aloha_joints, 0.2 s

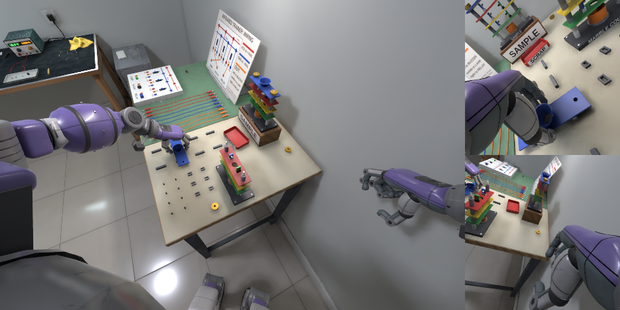R joints 26 93 -39 133 67 -32 28, 327 -247 202, -7 16 -98, 91 42 0, 30, tips 16 16 107, 16 78 108, 6 44 74, -10 40 66. L joints 57 62 -76 74 113 -31 -64, 458 351 28, 5 5 -100, -66 75 0, 45, tips 15 -17 124, 24 -77 125, 6 -77 125, -10 -40 66. Torso joints 522. Base. Camera 94 20 605, 56 16 -82, 27 -96 0
[0.988, 1.083, -1.331, 1.284, 1.975, -0.546, -1.118, 0.47, 0.015, -0.017, 0.124, 0.024, -0.077, 0.125, 0.006, -0.077, 0.125, -0.010, -0.040, 0.066, 0.456, 1.620, -0.689, 2.327, 1.162, -0.564, 0.493, 0.31, 0.016, 0.016, 0.107, 0.016, 0.078, 0.108, 0.006, 0.044, 0.074, -0.010, 0.040, 0.066, 0.522, 0.000, 0.000, 0.000]

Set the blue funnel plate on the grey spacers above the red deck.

[0.988, 1.083, -1.331, 1.285, 1.974, -0.545, -1.118, 0.38, 0.015, -0.021, 0.124, 0.024, -0.072, 0.125, 0.006, -0.072, 0.125, -0.010, -0.040, 0.066, 0.456, 1.620, -0.689, 2.327, 1.162, -0.564, 0.493, 0.31, 0.015, 0.016, 0.107, 0.016, 0.078, 0.108, 0.006, 0.044, 0.074, -0.010, 0.040, 0.066, 0.522, 0.000, 0.000, 0.000]
